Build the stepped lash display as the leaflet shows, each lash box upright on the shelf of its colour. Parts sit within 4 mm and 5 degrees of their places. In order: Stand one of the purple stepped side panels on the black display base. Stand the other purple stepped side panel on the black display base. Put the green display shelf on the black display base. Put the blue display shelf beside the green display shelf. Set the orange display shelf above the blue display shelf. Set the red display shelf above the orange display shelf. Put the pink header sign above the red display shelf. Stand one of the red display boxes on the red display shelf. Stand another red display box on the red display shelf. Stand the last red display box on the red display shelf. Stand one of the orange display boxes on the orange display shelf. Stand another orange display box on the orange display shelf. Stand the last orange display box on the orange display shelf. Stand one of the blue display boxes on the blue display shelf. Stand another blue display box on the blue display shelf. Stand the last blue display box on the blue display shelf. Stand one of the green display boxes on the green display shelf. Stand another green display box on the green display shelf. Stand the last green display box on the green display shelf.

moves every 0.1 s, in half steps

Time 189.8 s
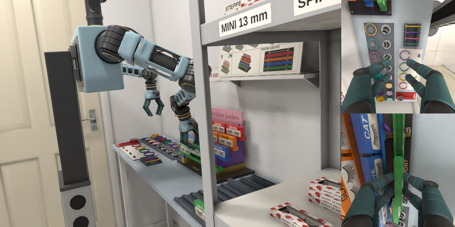C508 R521585554523597510412525460011t519487630i519514630m481514631r481487631e521505477 L474553628501600500409501458032t519524631i519476632m481475632r481524631e403479651

hold
hold
hold
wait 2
R500498496
R499498494
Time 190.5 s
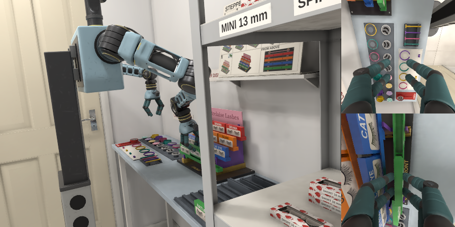C508 R522586554523597511412525460011t519487630i519514630m481514631r481487631e521506477 L473553628501600500409501458032t519524631i519476632m481475632r481524631e403479651

hold
hold
R500500498
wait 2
R502508498
R504516498500498500500
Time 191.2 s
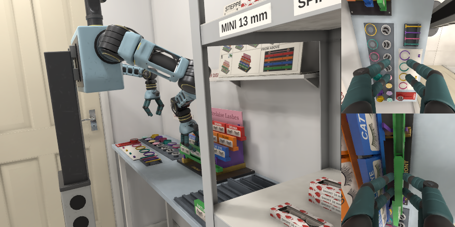C508 R522586554523597511412525460011t519487630i519514630m481514631r481487631e521506477 L473553628501600500409501458032t519524631i519476632m481475632r481524631e403479651

R504522498
R502520498
R500514498
R500506498500500500500
hold
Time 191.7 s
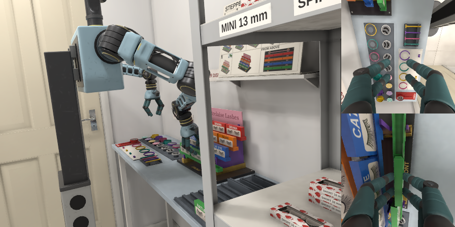C508 R523590554523597511412525459011t519487630i519514630m481514631r481487631e520507478 L473553628501600500409501458032t519524631i519476632m481475632r481524631e403479651

hold
Rt500506497i500489495m500488495r500511495
R498496498t500502500i500496499m500496499r500504499
Rt500499500i500501500m500501500r500499500
R498492496t500497500i500503500m500503500r500497500
R498478496t500496500i500505500m500505500r500495500
